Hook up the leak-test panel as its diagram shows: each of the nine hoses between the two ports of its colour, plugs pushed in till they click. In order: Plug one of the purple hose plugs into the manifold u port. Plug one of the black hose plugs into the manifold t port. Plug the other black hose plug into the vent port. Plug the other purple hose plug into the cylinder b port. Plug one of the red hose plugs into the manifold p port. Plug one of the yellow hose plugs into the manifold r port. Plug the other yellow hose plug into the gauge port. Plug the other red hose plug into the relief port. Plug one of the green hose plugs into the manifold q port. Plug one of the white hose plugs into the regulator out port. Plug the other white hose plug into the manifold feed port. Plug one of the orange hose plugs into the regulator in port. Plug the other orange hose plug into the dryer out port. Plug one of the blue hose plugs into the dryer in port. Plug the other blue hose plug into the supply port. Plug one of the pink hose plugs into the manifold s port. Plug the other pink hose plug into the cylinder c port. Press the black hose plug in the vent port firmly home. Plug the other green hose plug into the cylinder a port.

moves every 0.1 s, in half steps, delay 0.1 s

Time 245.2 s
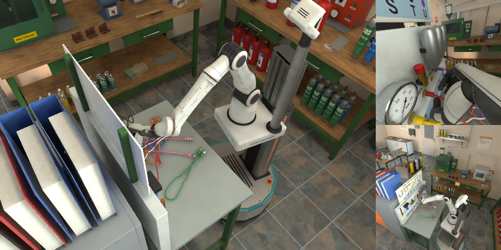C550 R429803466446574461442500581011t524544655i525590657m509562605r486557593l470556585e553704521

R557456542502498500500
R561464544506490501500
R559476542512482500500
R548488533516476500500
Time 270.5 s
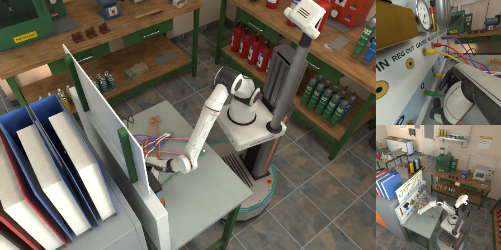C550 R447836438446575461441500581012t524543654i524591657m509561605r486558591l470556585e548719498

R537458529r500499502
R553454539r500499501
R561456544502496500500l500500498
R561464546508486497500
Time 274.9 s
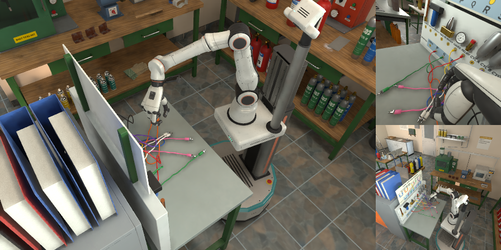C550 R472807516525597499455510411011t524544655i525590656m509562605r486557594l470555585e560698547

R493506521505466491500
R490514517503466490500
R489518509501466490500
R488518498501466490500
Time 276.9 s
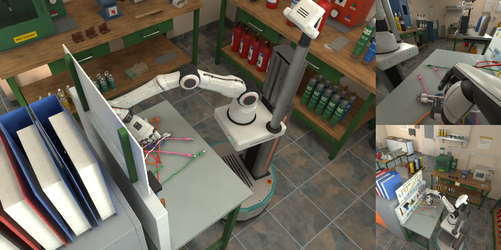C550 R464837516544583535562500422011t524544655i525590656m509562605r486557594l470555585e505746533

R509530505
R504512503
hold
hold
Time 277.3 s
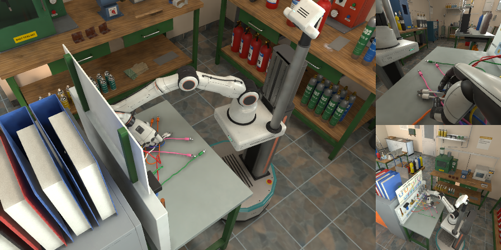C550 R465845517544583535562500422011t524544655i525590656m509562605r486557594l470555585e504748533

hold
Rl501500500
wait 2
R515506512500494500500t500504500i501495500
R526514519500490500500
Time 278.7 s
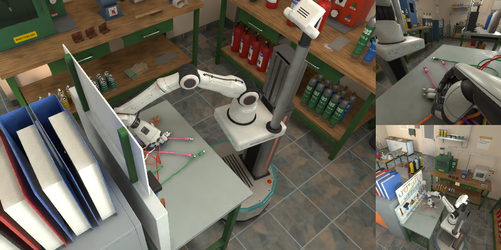C550 R470850521541583538568500426000t525552652i527580654m509562603r486557592l470556583e505745533

Rt499498502r500500502
Rt499500502i499500503
Rt500504501i500497502
Rt500505500
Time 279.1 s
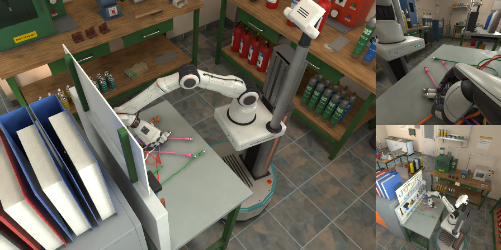C550 R470850522541583537568500426000t524551654i526581656m509561605r486557594l469555585e505745534

Rt500505500i500495500
Rt500504500i501495500
Rt500504500i501495500
Rt500504500i500500499m500501501
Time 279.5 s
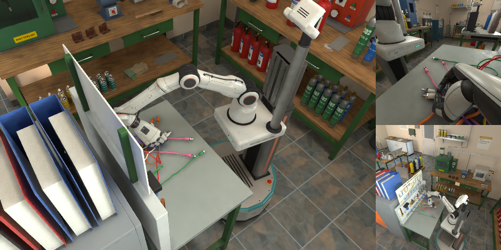C550 R470850521541583537568500426000t524556655i526578657m509561605r486557594l469555585e505745534

Rt500505499
hold
Rt500505500
Rt501503498i501495498m500500498r500500499l501501499
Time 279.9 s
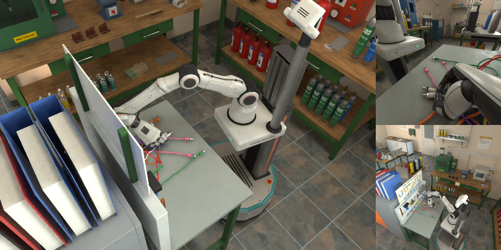C550 R470850522541583538568500426000t524560655i526578656m509562606r486557594l469555585e505745534

Rt502508495i502490495m500499495r500500496l501501497
Rt502513491i503485492l501501496
Rm500500495r500500496l501501496
Rm500500495r500500496l501501496
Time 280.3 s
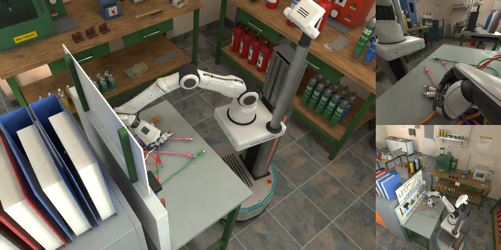C550 R470851522541583538568500426000t525561655i528576656m509561602r486557591l470556582e505745534

Rr500501496
Rm500500496r500501496l500501497
Rm500500496r500501496l500501497
Rm500500496r500501496l500501497
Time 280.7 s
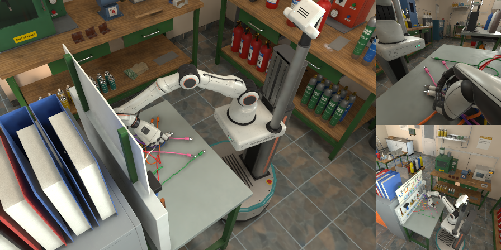C550 R470851522541583538568500427000t525561654i530575656m509561596r486558586l470557578e505745533

Rm500500496r500501496l500501497
Rm500501497l500501497
Rm500501497r499502498
Rm500502498r499502498
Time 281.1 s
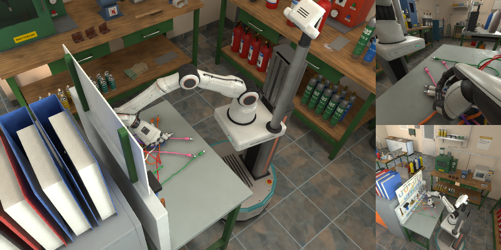C550 R470851522541583538568500427000t525561654i530575656m509562591r486558581l469559573e505745533

R502494502
R502480502r500502499
R502468500
R502464500
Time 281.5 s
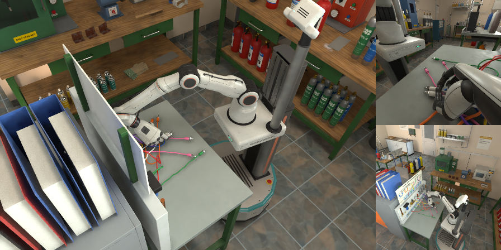C550 R470849522541583538568500427000t525561654i530575656m509564589r486560580l469559572e506744534

R502470500
hold
R502496500
hold
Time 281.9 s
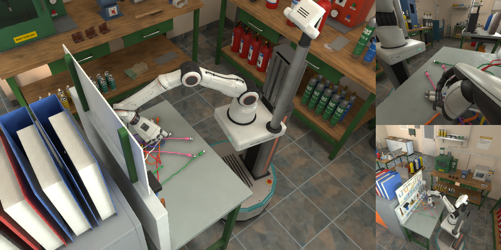C550 R470843522540583538568501427000t525561654i530575656m509564589r486561580l469559572e507741534

hold
Rt501510494i499491495m500501497r499501497l500501498
Rt500504497i498496498m500501496l500501497
Rt500499499i498501500r500501497l500501498
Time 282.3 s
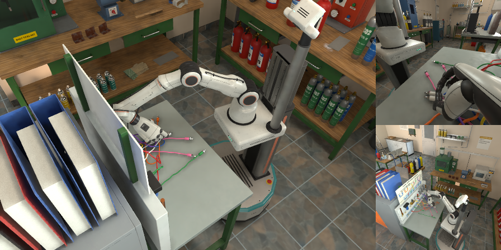C550 R470843522541583538568500427000t524561654i528576656m509564587r485562578l468560571e507741534

Rm500499503r500499502l500499502
Ri500501500m500498507r501498505l501498505
Rm500498508r500498506l501498505
R502500500m500499506r500498505l501499504
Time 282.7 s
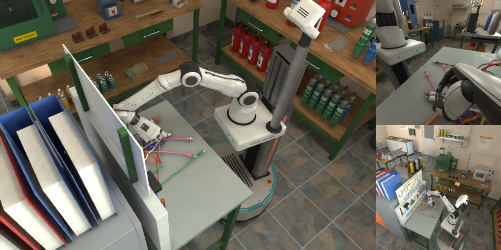C550 R470843522541583538568500427000t524559654i527578656m509563591r486560581l468558573e507742534

Ri500499500m500500504r500499503l501499503
Rt501505498i501495498m500500503r500499502
R502498500t502511495i502490495m500500501r500501500
Rt502512494i502489494m500500496r500501497l501501497
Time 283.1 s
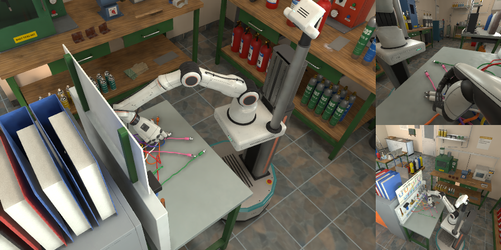C550 R470844522541583538568500427000t524560653i527577656m509562596r486559585l469557577e507742534

Rt501508496i501493496l501501498
R493500493t500501497i500497497m500500499r500499500l501500500
R485500488t500489500i499507500m500499508r499500504l500499502
R482500486t499480503i498516501m500500509r499500506l501498508
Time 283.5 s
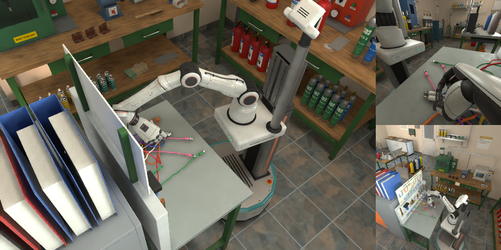C550 R469844521541583538568500427000t524560652i528576655m509562593r486559583l470558576e507742533

R484500486t499482503i498516502m500500509r500499505l500498507
R491500493t500490501i498509501m500500506r500499503
Rr500500503l500500503
Ri499499500r500500503
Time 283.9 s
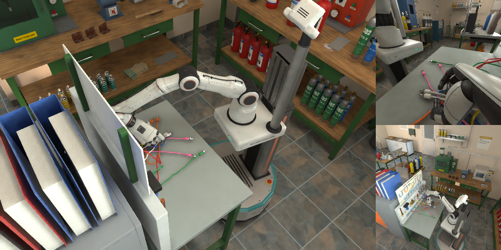C550 R466844518541583538568500427014t524541655i526592656m509562605r486558590l469555583e505747532

Rt500501500
Rr500499502
Ri500499500
Rt500501500
Rr500499501
Rt500502500i499498500
R509508509500498500500t500504500i500495500
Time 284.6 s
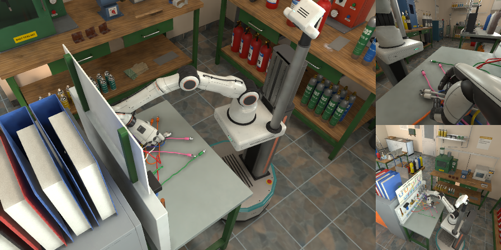C550 R466844518541583538568500427013t524542655i525591657m509562605r486557594l469556584e505746532

R514518518500496500500t500504500
R516520518500496500500t500504500i500495500
R512520514i500497500
R509520509t500498500i500499500
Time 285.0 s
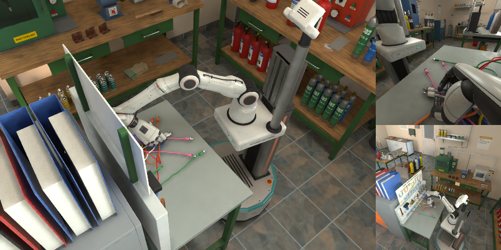C550 R469848522540583539570500428006t524547655i525586657m509561605r486557594l469556584e505746533

R505518505t501502499i501496498m500500499r500500499l501500499
R505516505t500501500i500499500m500500501r500501500l501500500
R505518505500498500500t500503499i500497499m500501500
R505516507t501507497i501494498m500500496r500501497l500501497
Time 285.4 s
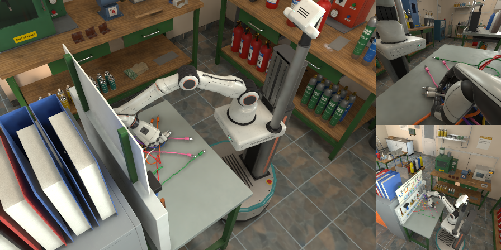C550 R469851522540583538569500428003t525548654i526583655m509561605r486557593l470556584e505747533

Rt500500501i499502502m500501500r500500501l500500501
Rt500499501i499504503m500500502
R503510506t499496502i498507504
Ri498506505r500500502l500500502
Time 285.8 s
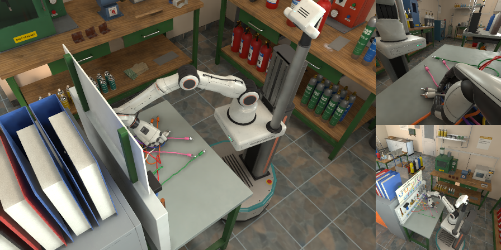C550 R469851522539584537570499428001t525549654i526582654m509562605r486557593l470555584e504747533

Rt500504500i499501503r500500501l500500501
Rt500506500i500498502
hold
Rt500504500i500502502l500500499
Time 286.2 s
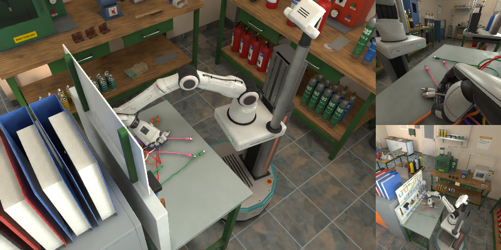C550 R469851522540584537570499428000t524552655i526581655m509562606r486557594l470555585e504747533

Rt500501499i500500501m500500499r500500499
Rt500503498i500497500m500500496r500501497l500501497
Rt500503498m500500495r500500496l501501497
Rm500500495r500500496l501501496
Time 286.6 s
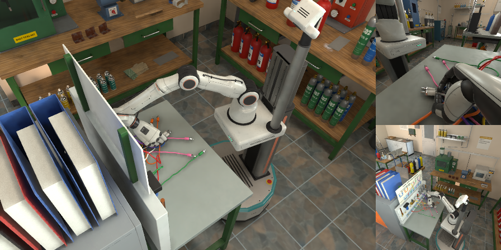C550 R469851522540584537570499428000t524555654i526580654m509562603r486557592l470556583e504747533

Rm500500496r500501497
Rt501503499i500498500r500501497
Rm500500498l500500498
Rt500504498i500497500r499501498
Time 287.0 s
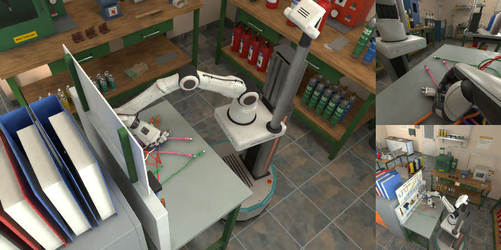C550 R469852522539584537570499429000t525556653i526579654m509562598r486558588l470557580e505747533

Rm500500498
Rt501505498i501496500r500501498l500501499
Rt501506498i501496499l500501499
Ri501495499m500501498r500500498l500501498
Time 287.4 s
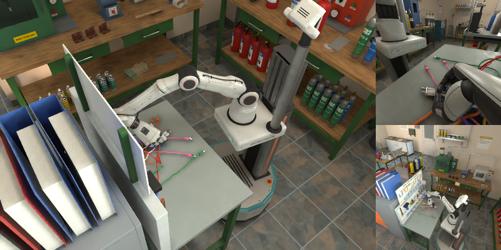C550 R469852522539584538570499429000t525556653i527577654m509562596r486559586l470557578e504747533

Rt500507497
Rt501508497i501494498r500500498
Rt501509496i501493497m500500499r500501498
R505504507m500500498l500500499
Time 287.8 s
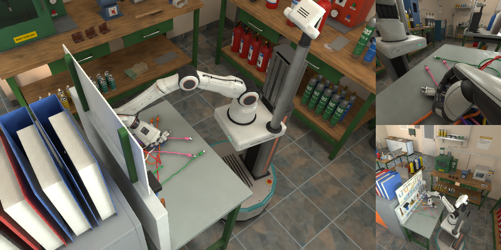C550 R469852522539584538570499429000t525557654i527577654m509563595r486559584l469558576e504747533

R505490507t501510495i501492496r500501498
R503476504t501511495i501491496m500500498l500501498
R504468503r500501498
R502470500t501512494i502490495m500501498
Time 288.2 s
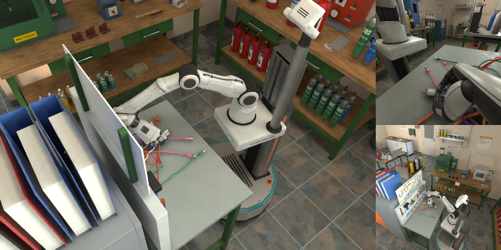C550 R469848523540583539570500429000t525557654i526577655m509563592r486560582l469558575e505745533

R502482500t501513493i502489494l501500499
R502494500t502514493m500501498r499500499
Ri502488494r499501498
Rl500501499
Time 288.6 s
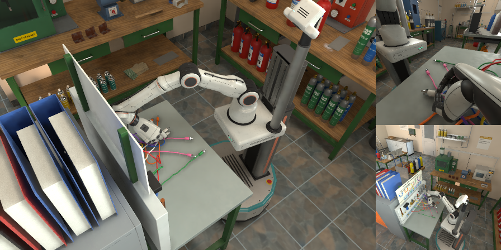C550 R469845523540583539570500429000t525558654i526577655m509564590r486560581l469559573e506743533

hold
Rt502514492m500500499
Ri503487493
hold
R504492503
R512472504500502500500
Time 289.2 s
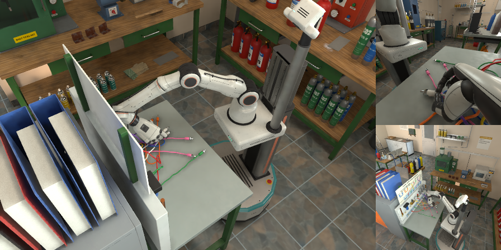C550 R470845523540583539570500429000t526557655i529577656m510564589r485561580l469560573e506744533

R520450505500504500500
R525432507498508498500
R527422508499514494500
R526418505499522492500
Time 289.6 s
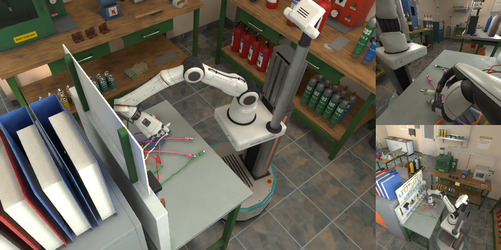C550 R474834524542583537567499426000t526557655i529577656m510564589r485561580l469560572e510736535

R524416501499528490500
R518416498500530488500
R515414496500532488500
R513416494500532488500
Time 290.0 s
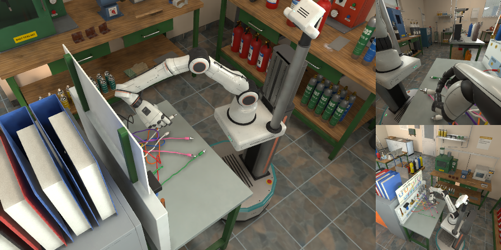C550 R478815523554580526550495414000t526557655i529577656m510564589r485561580l469560572e517726540

R513416492498532488500
R511416491498534488500
R511416491500534488500
R513416492500532488500
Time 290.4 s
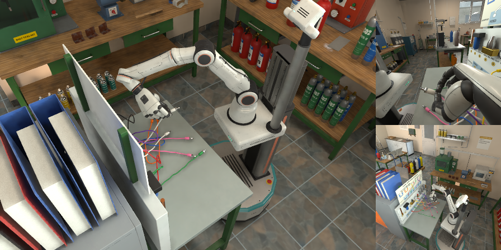C550 R481797520565576511526491404000t526557655i529577656m510564589r485561580l469560572e523719545

R513416490498532488500
R511418491497532490500
R511418491497530490500i500487493
R513418490498530488500
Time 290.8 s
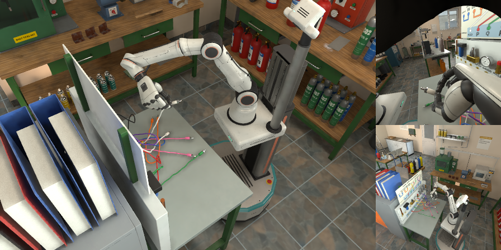C550 R484778517571570493502489401000t526557655i529577656m510564589r485561580l469560572e532712549

R513416490500532488500
R511416489499532490500t502515492
R512418487497532490500
R512420485497532490500
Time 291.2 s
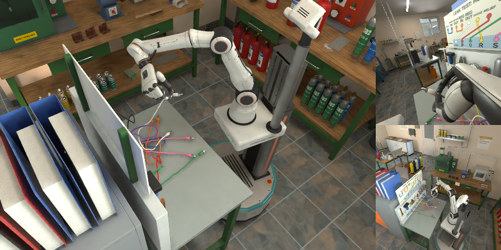C550 R486759514573564475477489403000t524558655i526577656m510564589r485561580l469560572e543705551

R512418485497532492500
R512416483497532492500
R512416483499532490500
R511418481499532490500
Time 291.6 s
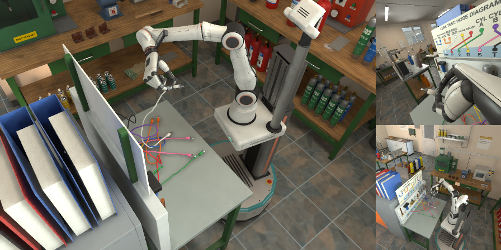C550 R488741509569558457453490412000t524558655i526577656m510564589r485561580l469560572e556700551

R511420481497532492500
R511418481497534492500
R511418481499534492500
R511418479499532492500
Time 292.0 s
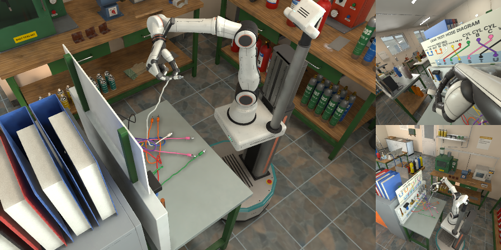C550 R489723504561552440432494426000t524558655i526577656m510564589r485561580l469560572e570696549

R511418479497530492500
R511418479497528492500
R511418479499524494500
R511422479501516496500
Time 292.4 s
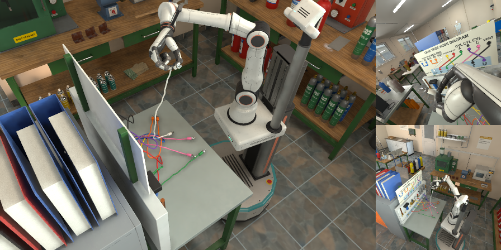C550 R490705499550548428418499443000t524558655i526577656m510564589r485561580l469560572e583695546

R509428481500512498500
R506446487
R503464490
R501484496
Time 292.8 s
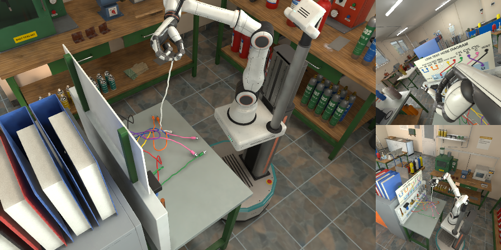C550 R491691495546548425414501448000t524558655i526577656m510564589r485561580l469560572e587695546

hold
hold
hold
hold
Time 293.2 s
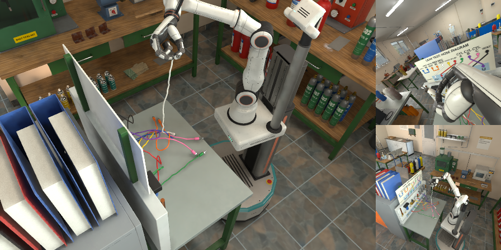C550 R491690494546547425414500448000t524558655i526577656m510564589r485561580l469560572e587695546

hold
hold
hold
R498496484
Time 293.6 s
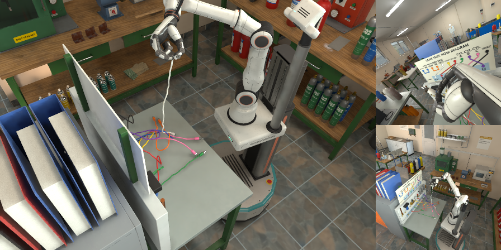C550 R491690494545547424414500449000t524558655i526577656m510564589r485561580l469560572e587695546

R495494463
R495492449
R493490443
R492488440
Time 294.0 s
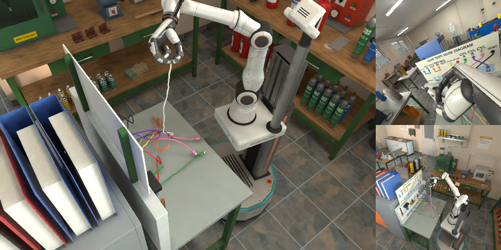C550 R490689486546547425415501448000t524558655i526577656m510564589r485561580l469560572e586695546

R490488438
R490490438
R492490440
R492488440
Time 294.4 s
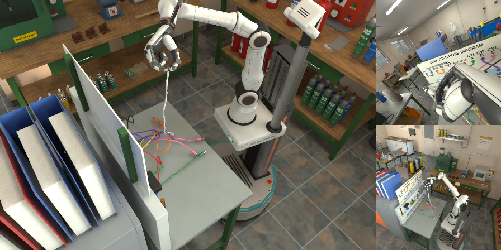C550 R487687472547548425415501447000t524558655i526577656m510564589r485561580l469560572e583695546

R492488440
R492490440
R492488440
R492488438
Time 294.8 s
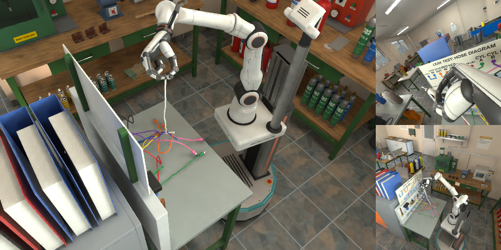C550 R485685458546548425415501448000t524558655i526577656m510564589r485561580l469560572e578695545

R492488438
R492488440
R491488444
R494492457
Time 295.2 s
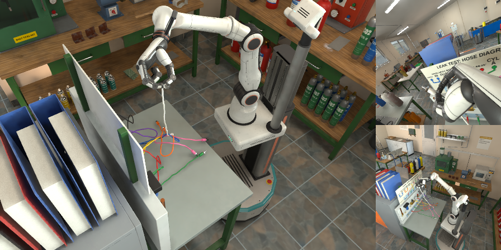C550 R483683444546548426415501448000t524558655i526577656m510564589r485561580l469560572e572696542

R496494471
R500494488
hold
R502498502498502500500
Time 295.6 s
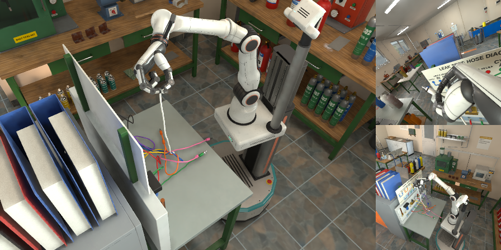C550 R482683438546548425415501448000t524558655i526577656m510564589r485561580l469560572e569696540

R502498502
hold
hold
hold
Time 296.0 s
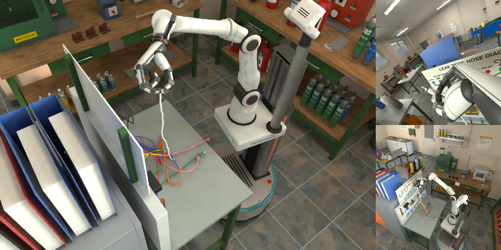C550 R482683438545547424414501449000t524558655i526577656m510564589r485561580l469560572e570696541

hold
hold
R501498504
hold
hold
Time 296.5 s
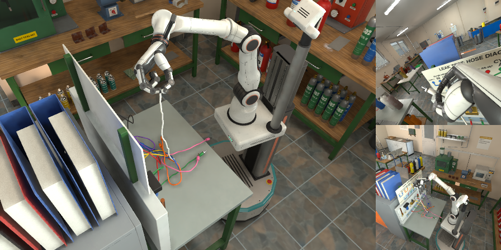C550 R482683439545547424414501449000t524558655i526577656m510564589r485561580l469560572e570696541

hold
R515500492
R529500480
R538500473
R538502473
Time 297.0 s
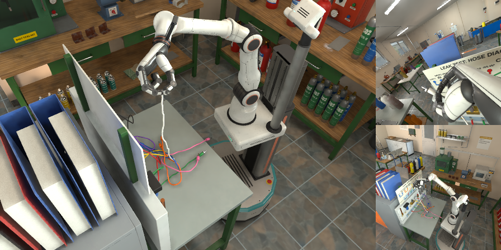C550 R485683436546547424414501449000t524558655i526577656m510564589r485561580l469560572e572696541

R538502475
R536502474
R536502474
R536502474
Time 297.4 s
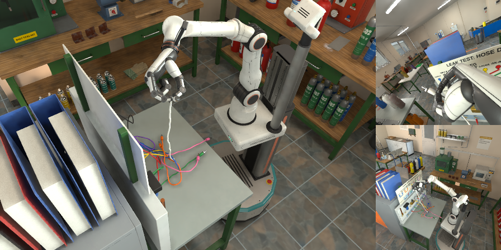C550 R493684430546547424414501449000t524558655i526577656m510564589r485561580l469560572e577695542

R538502473
R538502473
R536502474
R536502474
